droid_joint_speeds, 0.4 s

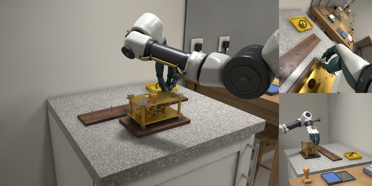R joints 40 13 61 -28 -108 94, 503 -443 974, -1 0 -100, -35 -94 0, 10, tips 13 34 124, 25 60 126, 6 56 124, -11 43 56, -22 42 51. Torso joints 440. Base. Camera 200 306 1227, 45 -83 -32, -88 -48 0

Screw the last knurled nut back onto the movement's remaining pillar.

[0.00, 0.00, 0.00, 0.00, 0.00, 0.00, 0.83, -0.025, -0.052, 0.013, 0.007, 0.044, 0.013, 0.000, 0.017, 0.004, 0.000, 0.000, 0.000, 0.000, 0.000, 0.000, 0.000, 0.000, 0.000, 0.000]
